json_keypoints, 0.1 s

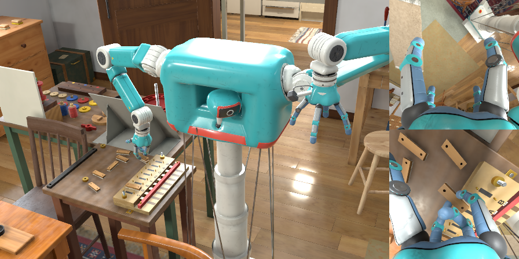R -25 -432 84, -6 -16 -98, 28 94 -17, 71, tips 0 -102 103, 14 0 126, 0 -17 79, -14 0 126. L 269 379 559, 0 0 -100, 1 -100 0, 126, tips 0 73 123, 73 0 123, 0 -73 123, -73 0 123. Base. Camera 1318 573 1162, -76 -41 -50, -45 89 -6
{"right": {"points": [-17.8, -412.4, 202.6, -37.3, -475.1, 92.3, -11.7, -388.8, 76.5], "thumb": [0.0, -101.9, 102.5], "index": [14.2, 0.0, 125.7], "middle": [0.0, -17.1, 79.0], "ring": [-14.4, 0.0, 125.8]}, "left": {"points": [268.8, 378.6, 678.9, 269.7, 306.1, 558.5, 268.8, 452.2, 559.3], "thumb": [0.0, 72.7, 123.1], "index": [72.8, 0.0, 123.1], "middle": [0.0, -72.8, 123.1], "ring": [-72.8, 0.0, 123.1]}, "base": [0.0, 0.0, 0.000]}

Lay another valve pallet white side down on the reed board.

{"right": {"points": [-25.3, -367.5, 198.3, -28.1, -432.6, 87.7, -24.9, -342.9, 72.3], "thumb": [0.0, -101.0, 102.6], "index": [0.7, 0.0, 119.6], "middle": [0.0, -17.1, 78.9], "ring": [-0.7, 0.0, 119.7]}, "left": {"points": [268.3, 378.6, 679.0, 269.4, 306.1, 558.7, 268.4, 452.2, 559.3]}, "base": [0.2, 0.0, 0.000]}
